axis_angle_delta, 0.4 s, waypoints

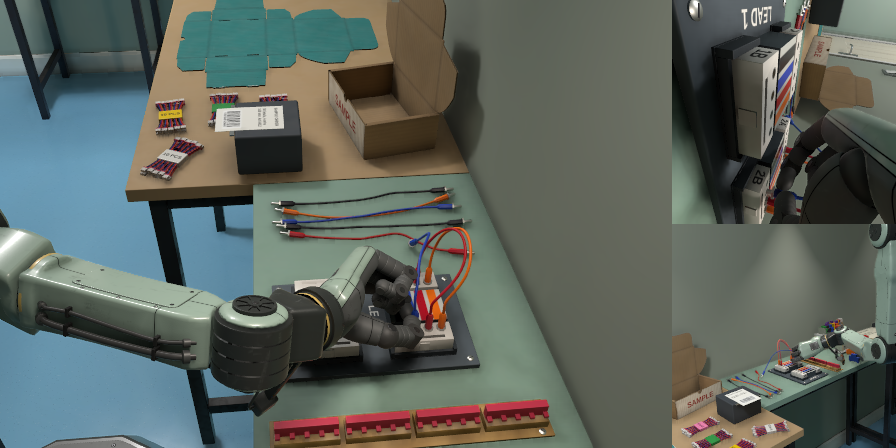R 570 -8 52, 87 2 -48, 0 100 3, 0, tips 21 45 129, 27 66 132, 8 54 76, -13 51 67. Base. Camera 416 -525 633, 8 77 -64, 100 -9 1

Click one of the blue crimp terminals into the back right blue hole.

position: 0.0 -0.1 -1.6; rotation: -0.24 0.97 0.09 0.2; thumb: 0.4 2.0 -1.2; index: 0.2 -2.0 -1.4; middle: 0.0 0.0 -0.1; ring: 0.0 0.1 0.0
base: 0.0 0.0 0.0
